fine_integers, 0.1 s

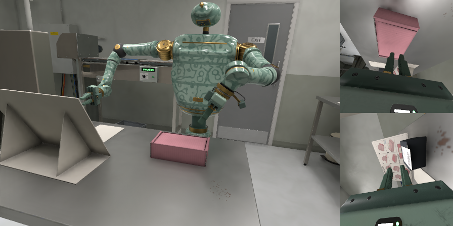R 402 -594 132, 99 0 -14, -14 -1 -99, 22. L 585 73 162, 4 -50 -86, 100 3 3, 13. Base. Camera 1331 143 400, -93 -24 -28, -27 96 4
40193,-59382,13239,-13201,13081,-11424,2232,58490,7346,16180,18937,19274,-4755,1292,0,0,0

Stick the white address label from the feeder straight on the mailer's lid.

41211,-59185,9741,-12922,12836,-11586,2232,58472,7369,16193,18939,19267,-4763,1292,3,-2,-1
